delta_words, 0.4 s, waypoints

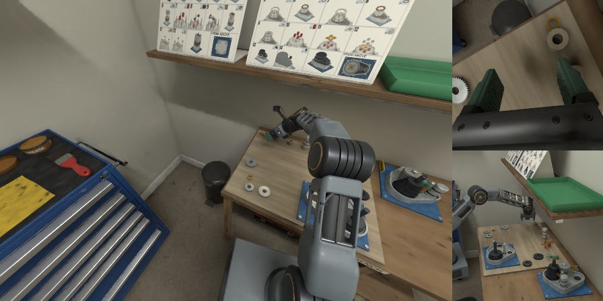R 241 511 613, -42 80 42, 72 1 70, 75. Base. Camera 1408, 0 72 69, 100 0 0

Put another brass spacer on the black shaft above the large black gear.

R left 38 down 28 away 83 tipnear 1 ccw 3 tipright 1 B502500500
